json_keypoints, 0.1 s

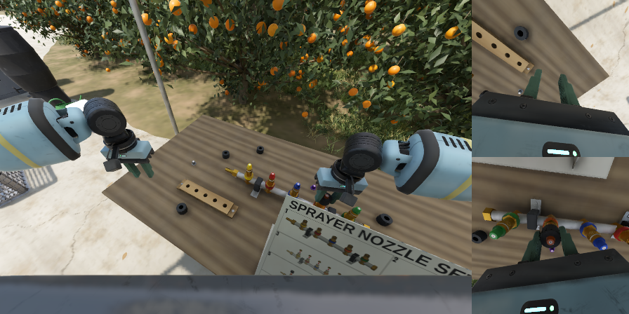R 405 -289 114, -1 0 -100, 15 99 0, 34. L 465 300 169, 0 0 -100, 1 100 0, 34. Base. Camera 149 0 573, 69 0 -72, 0 -100 0
{"right": {"points": [405.7, -288.5, 233.6, 400.6, -315.4, 113.7, 408.6, -262.2, 113.5]}, "left": {"points": [465.3, 299.5, 288.6, 465.5, 326.8, 168.7, 465.0, 273.0, 168.5]}, "base": [0.0, 0.0, 0.000]}

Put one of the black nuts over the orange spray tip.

{"right": {"points": [407.6, -289.1, 233.7, 394.9, -307.1, 113.7, 420.1, -271.2, 113.7]}, "left": {"points": [466.1, 299.7, 288.4, 466.2, 327.0, 168.4, 465.6, 273.2, 168.3]}, "base": [0.0, -0.1, 0.000]}
